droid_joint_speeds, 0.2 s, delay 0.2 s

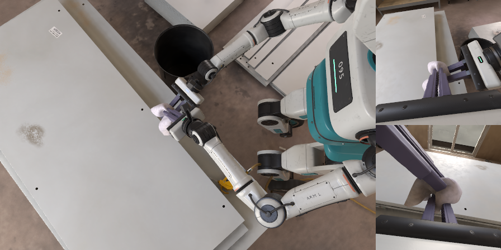R joints 39 16 -60 63 -119 20 -22, 632 22 648, 58 62 -53, 73 -69 0, 15. L joints 54 27 -72 81 -129 41 11, 620 21 716, 51 -49 -71, -68 -73 0, 5. Torso joints 271. Camera 547 399 1827, -1 -29 -96, -100 -7 3

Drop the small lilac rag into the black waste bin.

[0.00, 0.00, 0.00, 0.00, 0.00, 0.00, 0.00, 0.97, 0.00, 0.00, 0.00, 0.00, 0.00, 0.00, 0.00, 1.00, 0.000]
